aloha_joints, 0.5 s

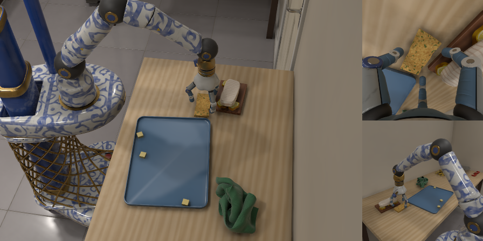R joints 14 32 5 92 -3 56 3, 551 -84 33, 0 0 -100, 98 -18 0, 88, tips 0 -52 147, 45 26 146, -45 26 146. Torso joints 467. Base. Camera 466 -1212 1274, -1 64 -77, 100 -3 -3
[0.240, 0.558, 0.095, 1.603, -0.056, 0.983, 0.052, 0.62, 0.000, -0.052, 0.147, 0.045, 0.026, 0.146, -0.045, 0.026, 0.146, 0.467, 0.000, 0.000, 0.000]

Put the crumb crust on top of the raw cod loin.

[0.236, 0.581, 0.094, 1.626, -0.060, 0.937, 0.049, 0.63, 0.000, -0.052, 0.146, 0.045, 0.027, 0.146, -0.046, 0.026, 0.146, 0.467, 0.000, 0.000, 0.000]
